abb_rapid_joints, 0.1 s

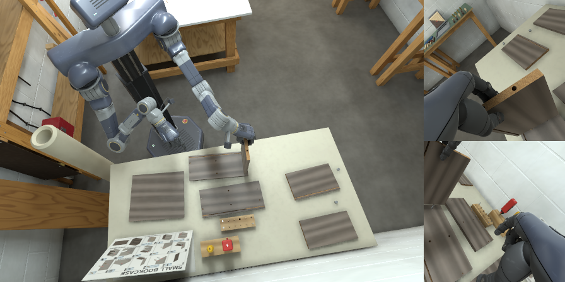R joints 26 32 -71 124 -10 -97 48, 453 -63 1047, 29 0 -96, 96 0 29, 51, tips 15 2 124, 15 92 126, 7 44 74, -10 40 66, -22 40 59. L joints -5 60 -16 58 -20 -98 63, 668 175 1050, 5 -2 -100, -61 -79 -1, 8, tips 16 -36 124, 24 -59 125, 6 -59 125, -10 -43 56, -22 -42 51. Torso joints 653. Base. Camera 928 -154 2031, -35 20 -91, 65 76 -8
T_ROB_R: MoveAbsJ [25.9,31.9,-70.8,123.7,-10.1,-97.3,48.0], vmax, fine, tool0;
T_ROB_R: g_MoveTo 51.2;
T_ROB_R: Set_thumb [15.1,1.8,124.1];
T_ROB_R: Set_index [15.1,92.1,125.6];
T_ROB_R: Set_middle [6.5,43.9,73.9];
T_ROB_R: Set_ring [-9.7,40.0,65.6];
T_ROB_R: Set_little [-21.7,39.6,59.0];
T_ROB_L: MoveAbsJ [-5.0,60.0,-16.3,57.9,-19.8,-98.4,62.8], vmax, fine, tool0;
T_ROB_L: g_MoveTo 8.0;
T_ROB_L: Set_thumb [15.5,-36.0,123.8];
T_ROB_L: Set_index [23.6,-59.1,125.1];
T_ROB_L: Set_middle [5.8,-59.0,124.7];
T_ROB_L: Set_ring [-10.3,-43.0,55.9];
T_ROB_L: Set_little [-22.2,-42.2,50.6];
Set_torso [653.5];
Set_base [0.0,0.0,0.0];

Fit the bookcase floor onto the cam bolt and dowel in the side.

T_ROB_R: MoveAbsJ [25.9,31.8,-70.8,123.8,-10.2,-97.3,48.0], vmax, fine, tool0;
T_ROB_R: g_MoveTo 51.4;
T_ROB_R: Set_index [14.7,92.7,125.6];
T_ROB_R: Set_middle [6.5,43.9,74.0];
T_ROB_R: Set_ring [-9.7,39.9,65.6];
T_ROB_R: Set_little [-21.5,39.6,59.1];
T_ROB_L: MoveAbsJ [-5.0,59.9,-16.3,57.8,-19.9,-98.1,63.0], vmax, fine, tool0;
T_ROB_L: g_MoveTo 0.0;
T_ROB_L: Set_thumb [22.6,-83.1,93.7];
T_ROB_L: Set_index [18.3,-30.1,109.1];
T_ROB_L: Set_middle [4.9,-34.8,110.2];
T_ROB_L: Set_ring [-10.6,-42.5,55.7];
T_ROB_L: Set_little [-21.5,-41.3,51.0];
